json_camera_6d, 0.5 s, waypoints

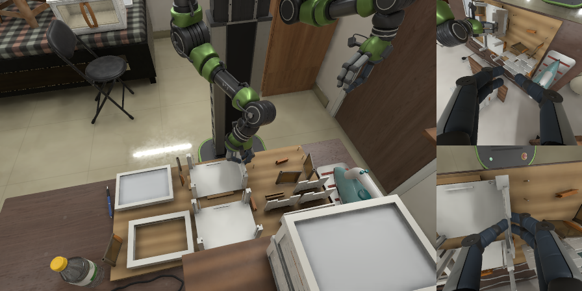R 84 53 858, 15 57 81, 97 -25 -1, 0, tips 0 -8 144, 12 6 146, -12 6 146. L 385 -178 705, -48 80 35, 76 18 63, 17, tips 0 18 145, 12 -16 147, -12 -16 147. Base. Camera 842, -1 -60 -80
{"right": {"position": [0.084, 0.053, 0.858], "rotation": [-0.199, -0.785, 0.586, 0.968, -0.251, -0.009], "gripper": 0.000, "thumb": [0.000, -0.008, 0.144], "index": [0.012, 0.006, 0.146], "middle": [-0.012, 0.006, 0.146]}, "left": {"position": [0.385, -0.178, 0.705], "rotation": [-0.444, -0.567, 0.694, 0.757, 0.177, 0.629], "gripper": 0.017, "thumb": [0.000, 0.018, 0.145], "index": [0.012, -0.016, 0.147], "middle": [-0.012, -0.016, 0.147]}, "base": [0.000, 0.000, 0.000]}

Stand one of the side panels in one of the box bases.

{"right": {"position": [0.084, 0.065, 0.874], "rotation": [-0.206, -0.783, 0.586, 0.964, -0.265, -0.015], "gripper": 0.000, "thumb": [0.000, -0.004, 0.142], "index": [0.012, 0.003, 0.144], "middle": [-0.012, 0.003, 0.144]}, "left": {"position": [0.385, -0.178, 0.705], "rotation": [-0.444, -0.566, 0.694, 0.757, 0.178, 0.629], "gripper": 0.017, "thumb": [0.000, 0.017, 0.146], "index": [0.012, -0.016, 0.147], "middle": [-0.012, -0.016, 0.147]}, "base": [0.000, 0.000, 0.000]}
